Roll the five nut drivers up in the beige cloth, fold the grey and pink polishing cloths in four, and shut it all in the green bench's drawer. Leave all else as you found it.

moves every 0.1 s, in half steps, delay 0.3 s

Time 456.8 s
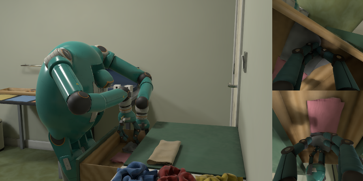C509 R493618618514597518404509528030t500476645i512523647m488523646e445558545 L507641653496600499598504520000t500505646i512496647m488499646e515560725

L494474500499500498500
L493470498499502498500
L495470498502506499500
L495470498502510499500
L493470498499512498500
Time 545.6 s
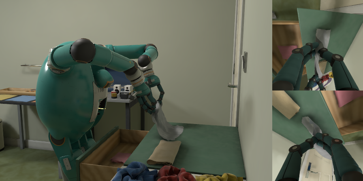C509 R518582607543589515435519574000t500491646i512503648m488504646e451507540 L530581650531592477589463474000t500504646i512496648m488494647e524517736

R477516507500502504500 L477516507501500502500
R481514505501504504500 L479514506
R483512507 L483512505501500502500
R484510504501502502500 L484512504
R488508503 L489508504
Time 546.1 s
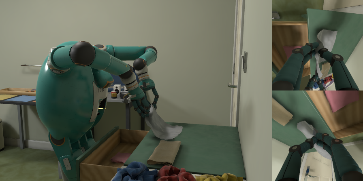C509 R511587609540590516436515575000t500491646i512503648m488504646e451509539 L523586652529593477590465474000t500504647i512496648m488494647e524520736

R494506502499500503500 L494504502
L498502501
R500500500
hold
hold
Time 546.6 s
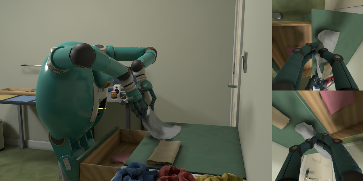C509 R508589610539591515436514576000t500491646i512503648m488504646e451511539 L520588653529593477590466474000t500504647i512496648m488494647e524521736

hold
hold
R500498500
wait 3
R506500498501502502500 L507500497501500504500
R511500496500504504500 L515498494502500506500
R517500495500504506500e514490509 L521498494505500507500
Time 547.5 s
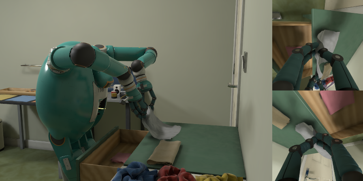C509 R508588610539591515436514576000t500491646i512503648m488504646e451510539 L520588653529593477590466474000t500504647i512496648m488494647e524521736

R521500494499504509500 L525500492505500507500
R525502492500504511500 L531502490504500509500
R527502492500504511500 L534502489504500511500e500492489
R529504491498504511500 L535506486505500513500
R528508489499504513500 L537508485505500513500
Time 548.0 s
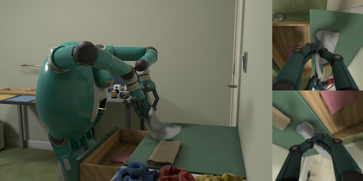C509 R512589609535593514438512578000t500491646i512503648m488504646e454509541 L524588651524595480592471473000t500504647i512496648m488494647e524520735

R529514491499504513500 L538514487504500511500
R529514491497504514500 L538514487504500511500
R527514492497504514500 L536516488506500510500
R527514492499502513500 L534520489506500510500
R529518491498502511500 L532522489504500511500
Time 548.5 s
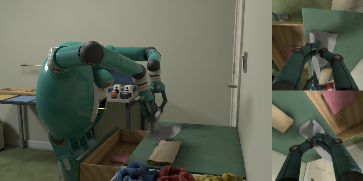C509 R520591606523597511440505580000t500491646i512503648m488504646e461510546 L535590648512598484595484472000t500504647i512496648m488495647e525521729

R529520491496504512500 L532522488504498511500
R529522491497504514500 L532524489506498510500
R529524491499504513500 L532526489506500510500
R527526492498504511500 L529528491504500509500
R525526492497504510500 L526526490504500509500
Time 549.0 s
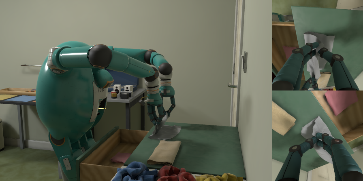C509 R527596603511599508442500582000t500491646i512503648m488504646e469514552 L544596645501599489596496472000t500504647i512496648m488495647e525526721

R522526491497504508500 L522524491504500509500
R519522493496504506500 L519520493504500509500
R515518494496504506500e518506523 L515518494503500507500
R511514496497504503500 L511514496501500504500
R506508500 L506508500501500502500
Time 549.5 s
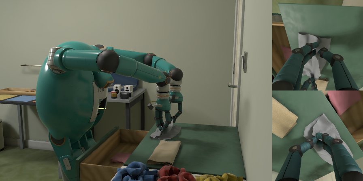C509 R534603601501600506446496584000t500491646i512503648m488504646e475520559 L551603642491599493596507472000t500504647i512496648m488495647e523531711

hold
R500500500500500500500
hold
hold
R497502499 L500502500
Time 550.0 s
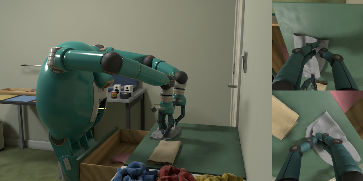C509 R536606600499600504447496585000t500491646i512503648m488504646e477520561 L553605642488599494595510472000t500504647i512496648m488495647e523532708

R497506499 L502506499
R497508497 L503510501
R497510497 L501510502
R497508497502500499500 L501508502
R497508497 L503506501
L503504501
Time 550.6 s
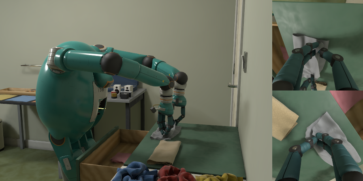C509 R535607600499600504447496585000t500491646i512503648m488504646e476521561 L553607642488599494595510472000t500504647i512496648m488495647e522533707

hold
hold
L500500500
hold
hold
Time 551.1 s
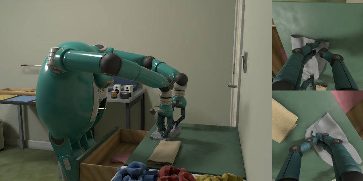C509 R535608600499600505447495585000t500491646i512503648m488504646e476521560 L553608642488599494595510472000t500504647i512496648m488495647e522534707

R500502500
hold
hold
hold
hold
R500502500
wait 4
R501502497t500511494i500490495m500494497
R502502495t500499498i500504498m500505499
R502502495t500486499i500519499m500518500
R502500495t500481500i500524499m500522500
R504498494t500481501i500522500m500521501
R504498494t500490500i500512500m500511500
R504500494m500504500 L500500500501500502500
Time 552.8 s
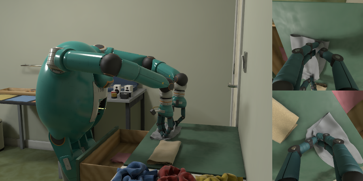C509 R535609599499600505447495585001t500489644i512507646m488509646e476522560 L553608642488599494595510472000t500504647i512496648m488495647e522534707

hold
R503500497
R504500494
R504502494
R502504495
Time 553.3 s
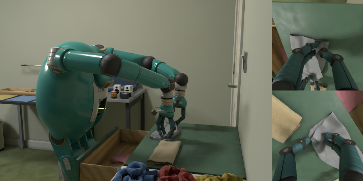C509 R536609598499600505447495585038t500472645i512527646m488528646e476522560 L553608642487599495595511472000t500504647i512496648m488495647e522534707

R502502495
R504502494
R504502494
R503502497
R501502497
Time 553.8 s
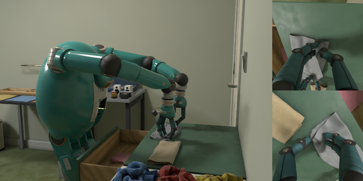C509 R537609596499600505447495585038t500472645i512527646m488528646e476523560 L553608642487599495595511472000t500504647i512496648m488495647e522534707

hold
R500502500
hold
hold
R500498500 L502500499499500498500t500487493i500511495m500509495
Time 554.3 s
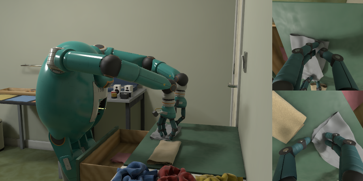C509 R537610595499600505447495585038t500472645i512527646m488528646e476523560 L553608642487599495595511472000t500504647i512496648m488495647e522534707

L506500498t500499497i500500498m500499498
R500496500 L508500499500500496500t500513499i500488499m500488499
R500494500 L509500496500500494500t500518499i500483499m500485499
R500492500 L510500498500500494500t500519499i500483499m500485500
R500492500 L510500498500500494500t500510500i500490500m500492500
R500494500 L512502497500500494500t500503500i500496500
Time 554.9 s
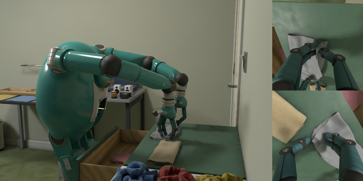C509 R537609595499600505447495585038t500472645i512527646m488528646e476523560 L555608641490599494596508472009t500513645i512488646m488487646e522533706

R500494500 L512502497498500494500i500500501
R500494500 L512500497498500494500
R500494500 L510500498500500494500
R500494500 L508500499
L506500498499500498500
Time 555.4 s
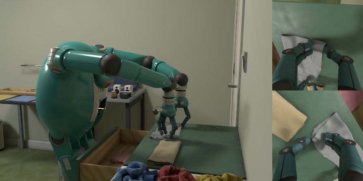C509 R537607595499600505447495585038t500472645i512527646m488528646e476522560 L558608641495600493596503472027t500523645i512478647m488479646e522533706

R500498500 L504500499499500498500
hold
hold
hold
R501492502 L502488499499500498500
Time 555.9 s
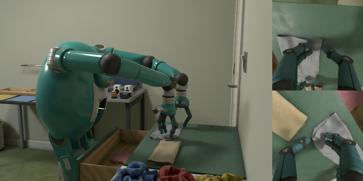C509 R537606595499600505447495585038t500472645i512527646m488528646e476521560 L559608640498600493596500472026t500523645i512479647m488479646e522533706

R500482506 L502478499499500496500
R497474510 L502472499498502494500
R496474512 L501472497499506496500
R495476515502506499500 L499476496500514500500
R493480516501514497500 L493480494501518502500
R493486516501516497500 L493484494501520502500
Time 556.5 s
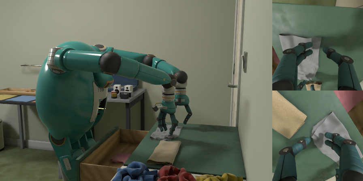C509 R537602597499600505447496585038t500472645i512527646m488528646e475519560 L560604640501600492596497471026t500523645i512479647m488479646e523530708

R493490516502516495500 L493484494501520502500
R491492516502516495500 L493486494501520502500
R491492516501516497500 L493486492503520501500
R492490518501516497500 L493486494503520501500
R491490516502516495500e496484495 L493484494501520502500
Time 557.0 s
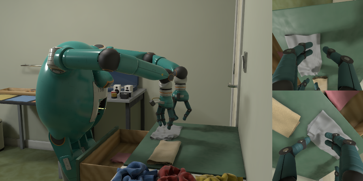C509 R535598601503600506458496591038t500472645i512527646m488528646e474516558 L558598639499600493589498455026t500523645i512479647m488479646e523527707

R492492514502514495500 L494486496500518500500
R492494514501512497500 L494488496500518500500
R494494511501510497500 L497488497501514502500
R497496508501508497500 L497492497501510502500
R498498505 L497496497
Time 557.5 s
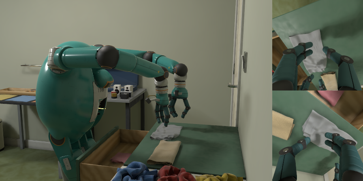C509 R533595605508599507471495596038t500472645i512527646m488528646e473513557 L557595637497600494580499439026t500523645i512479647m488479646e523526705

R501500502500502500500
R500500500 L500500500
hold
Rt500495500i500505500m500504500 L500500500500502500500t500504500i500495499m500495500
R499500503500502500500 L499500498500504500500t500511500i500489499m500489500
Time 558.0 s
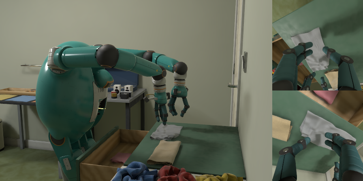C509 R532594607509599507476495597038t500472645i512527646m488528646e473513557 L556593637495600495576500435026t500523645i512479647m488479646e523525704

R499500503500504500500 L499502498500506500500
R498502505500504500500 L499502496500510500500t500507500i500493500
R498502505499506498500 L498502494500512500500
R496502506499506498500 L497502493502514499500
R496500506502508499500 L497502493502516499500
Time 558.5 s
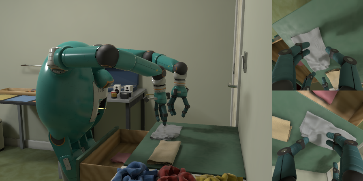C509 R532595608509599507478495598047t500467645i512532646m488531646e473512557 L556593636495600495572500431046t500532645i512469646m488469646e523525704

R495502508502510499500 L497502493500518500500
R495502508499510498500 L499502492500518500500
R495502508499508498500 L498502490500520500500
R495502509499510498500 L496502491500522500500
R493502509499512498500 L496502491503522501500
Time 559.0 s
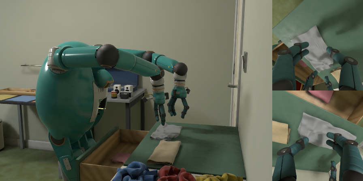C509 R531595610511599506486495599047t500467645i512532646m488531646e473512557 L555594634495600496561500421047t500533645i512469646m488468646e522526701

R494502511501510497500 L496502489503522501500
R495502510501510497500 L496502489500522500500
R495502510499512498500 L496502491500524500500
R494502513499510498500 L496502491500524500500
R494502511499510498500 L496502489502522499500
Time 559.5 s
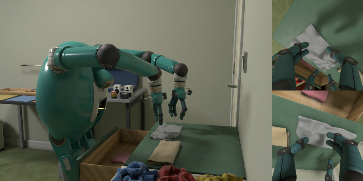C509 R530595612514599505496495600047t500467645i512532646m488531646e473512557 L554595632493600498543501410047t500533645i512469646m488468646e520526696

R495502508501512497500 L496504489502522499500
R495502510501512497500 L496504489500522500500
R495504510499510498500 L496506489500522500500
R496504512499510498500 L495506487500522500500
R497506514499510498500 L493508488502522499500
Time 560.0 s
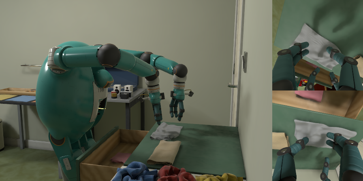C509 R528596615516599504506495600047t500467645i512532646m488531646e474512558 L553595629493600500523502403047t500533645i512469646m488468646e519527692

R500508515500510500500 L492510486502522499500
R502510516500512500500 L492510486500522500500
R502510516500512500500 L492510486500522500500
R502510516500510500500 L492510486502522499500
R502512516500510500500e514502518 L492510486502522499500
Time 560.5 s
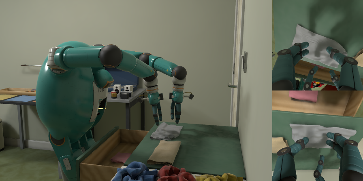C509 R528598619518598502516495599047t500467645i512532646m488531646e476513561 L551598625493600502502502400047t500533645i512469646m488468646e516528687

R503512514500510500500 L495508487500522500500
R503512514500510500500 L495508487500520500500
R504514511500508500500 L493508488500518500500
R503516507500504500500 L494510490500516500500
R502516506 L494514491500512500500
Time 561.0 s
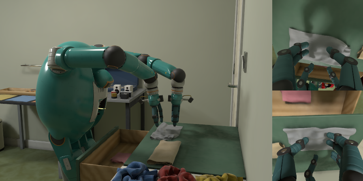C509 R528601623518598500526495597047t500467645i512532646m488531646e479515565 L549600621494600504481503402047t500533645i512469646m488468646e513529681

R502514506 L495518493500508500500
R501512504 L495522493
R501510502 L497520497
R501508502 L497512499
hold
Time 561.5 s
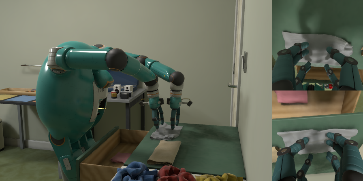C509 R529605625518598500527496596047t500467645i512532646m488531646e481517567 L548604619494600504472503404047t500533645i512469646m488468646e510532677

hold
hold
R502504499 L499504498
R502508499500502500500 L499510498
R502510499 L500512500
R502510499 L502510499
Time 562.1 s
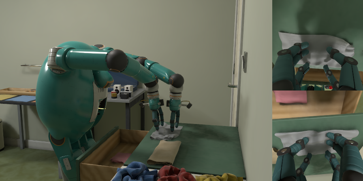C509 R529606625518598500527495596047t500467645i512532646m488531646e481518568 L547606619494600504472503404047t500533645i512469646m488468646e509533677

hold
hold
R499500498 L500500500
hold
hold
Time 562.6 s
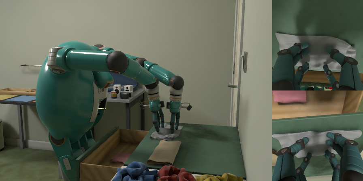C509 R529608625518598500528495596047t500467645i512532646m488531646e481520568 L547608619494600504472503404047t500533645i512469646m488468646e508534675

hold
R500502500
R500504500 L500504500
R503506501 L500506500
R503506501 L500506500
R500506500 L500506500
R500506500 L498506501
R502506499 L498506501
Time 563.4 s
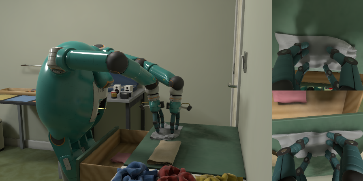C509 R530609625518598500528495596047t500467645i512532646m488531646e481520568 L547609619494600504472503404047t500533645i512469646m488468646e508534675

R502506499 L501506502
L501508502
R500506500t500500501
Li500499500
R502506499500500500500
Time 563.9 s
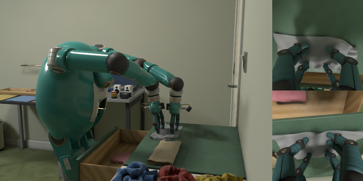C509 R530610625518598499528495596047t500467645i512532646m488531646e481521568 L547610619495600504472502404047t500533645i512469646m488468646e507535675

Lt500500501i500499501
Ri500500501 Li500499501
hold
Rt500505500i500495500m500496500 L501506502t500495500i500505500m500504500
R502506499 L501504502
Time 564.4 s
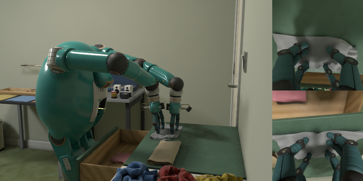C509 R530610625518598499528496596047t500467645i512532646m488531646e482521569 L547610619495600504472502404047t500533645i512469646m488468646e507535675

R500504500i500495500 Lm500504500
Rt500505500i500495500m500496500 Lt500495500i500505500m500504500
Rt500505500i500495500m500496500 Lt500495500i500505500m500504500
Rt500505500i500495500m500496500 L501502502t500495500i500505500m500504500
Rt500505500i500495500m500496500 Lt500495500i500505500m500504500
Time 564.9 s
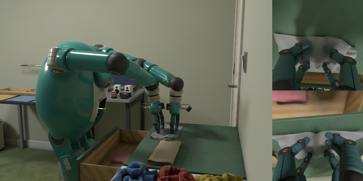C509 R530610625518598499528496596041t500470645i512528646m488528646e482521569 L547610619494600504472502404040t500529645i512472646m488472646e508535675

Rt500505500i500495500m500496500 L501504502t500495500i500505500m500504500
Rt500505500i500495500m500496500 Lt500495500i500505500m500504500
Rt500505500i500495500m500496500 Lt500495500i500505500m500504500
Rt500505500i500495500m500496500 L498506501t500496500i500505500m500504500
Rt500505500m500496500 Lt500496500i500505500m500504500
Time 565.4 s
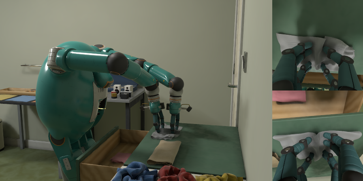C509 R530610625518598499528496596028t500476645i512522646m488522646e481521568 L547610619495600504472502404026t500522645i512479646m488478646e508535675

R501506497t500505500i500496500m500496500 Lt500496500i500505500m500504500
Rt500505500i500496500m500496500 Lt500496500i500505500m500504500
Rt500505500i500496500m500496500 Lt500496500i500505500m500504500
Rt500505500i500496500m500496500 L500508500t500496500i500505500m500504500
Rt500505500i500496500m500496500 Lt500496500i500504500m500504500
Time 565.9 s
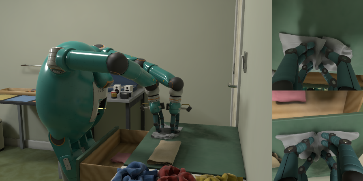C509 R530610625518598499528495596016t500483645i512517646m488516646e481521568 L547610619495600504472502404015t500516645i512485646m488483646e508535675

Rt500505500m500496500 L500506500t500496500i500504500m500504500
R500508500t500505500i500496500m500496500 Lt500496500i500504500m500504500
Rt500506500i500496500m500496500 Lt500496500i500504500m500504500
R500506500t500501499i500495500m500495500 Lt500496500i500504500m500505500
Rt500501499i500501500m500495500 Lt500499500i500505500m500505500
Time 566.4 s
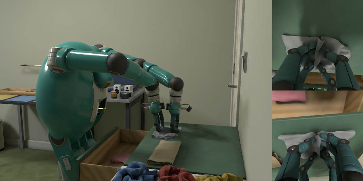C509 R530610625518598499528495596007t500488646i512514646m488511646e481521568 L547610619495600504472503404005t500511645i512490646m488488646e507535675

Rm500495500 Lt500500499i500503500m500506500
R499506498i500501500m500494500 L501506502i500500499m500506500
Rm500494499 L500506500t500499499m500507499
Rm500493499 Lt500499500m500507499
Rt500506498i500497499m500495498 L499504498t500496498i500503499m500504498
Rt500511496i500493498m500492496 Lt500491497i500507498m500507497
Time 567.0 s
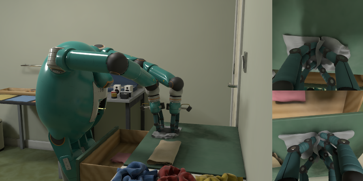C509 R530610625518598500528495596005t500488646i512515646m488506647e481521568 L547610619495600504472503404004t500513646i512492647m488492648e507535675

Rt500515493i500489496m500489494 Lt500487494i500511496m500510495
L500506500t500487494m500510495
R497506499t500513494
hold
R497506499
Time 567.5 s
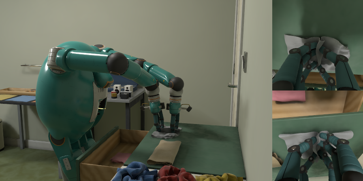C509 R530610625518598499528495596001t500490645i512511645m488505647e481521568 L547610619494600504472503404001t500512645i512493646m488494647e507535675

R499508498
L500508500
hold
hold
hold
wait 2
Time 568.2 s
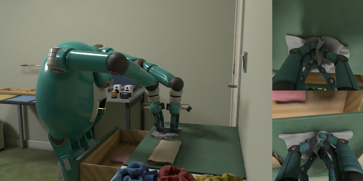C509 R530610625518598499528495596001t500490645i512511645m488505647e481521568 L547610619495600504472503404001t500512645i512493646m488494646e507535675

R497506499 L500506500
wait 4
L500504500
hold
R499508498 L500506500
hold
R497506499
hold
L500508500
R499508498
L500506500
hold
hold
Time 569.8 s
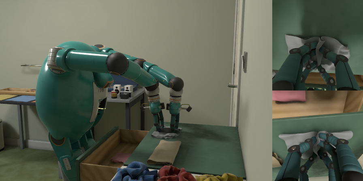C509 R530610625518598499528495596001t500490645i512511645m488505647e481521568 L547610619495600504472503404001t500511645i512493646m488494646e507535675

R497506499
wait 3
R497498499 L500498500
R497490499 L500490500
R500480500 L501482502
R501476502t500509496i500496499m500492496 L501476502
R499474503t500505498i500499500m500494498 L498472501
R498472501 L498472501501498502500
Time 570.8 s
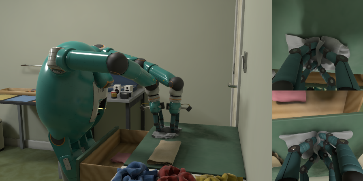C509 R530609624518598499528496596001t500490645i512511645m488505647e481520568 L547609619494600504472503404000t500511645i512493646m488495646e509534676

R498468501498498501500 L499470503
R496468501497496503500 L499468503499496503500
R496464501 L499464503499496503500
R496462501499496503500 L498462505500496504500
R495458504497496503500 L498460505500496504500
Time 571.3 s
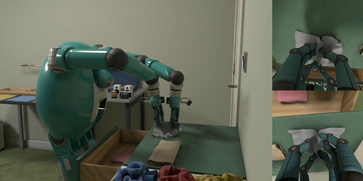C509 R530601625518598499527496596001t500490645i512511646m488505647e481515567 L547600619494600505473503404000t500511645i512494646m488495646e512529679

R494458502498496505500e500470504 L498458505499496503500
R496460501497494503500 L498460505499494503500
R494468502497492503500 L497468508497490503500
R493480503497486503500 L495480510497486503500
R493490503498482501500 L494490513498484501500
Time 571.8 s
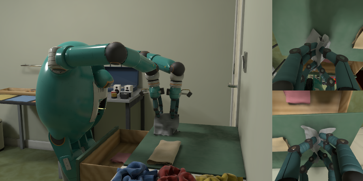C509 R529589625515599497524499597001t500490645i512511646m488505647e480508567 L547589620491600503477501403000t500511645i512494646m488495646e515523683

R492494501498482501500 L494496513498482501500
R492496501498482501500 L495496515496480501500
R492496501496480501500 L495496515496480501500
R492496501496480501500 L495496515498480501500
R492494501498480501500 L492496514498480501500
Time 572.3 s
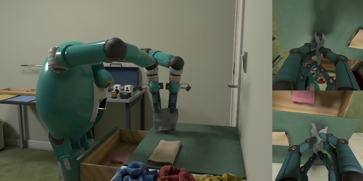C509 R527585625514599497510502600001t500490645i512511646m488505647e479506567 L545584623490599499491498400000t500511645i512494646m488495646e519521691

R492496501497482499500 L492496514496480500500
R494496500497482499500 L494496513496482500500
R494496502498480501500 L495494515498482501500
R494496502498480501500 L494496513498480501500
R494496500496482500500e498488501 L492496514497480499500
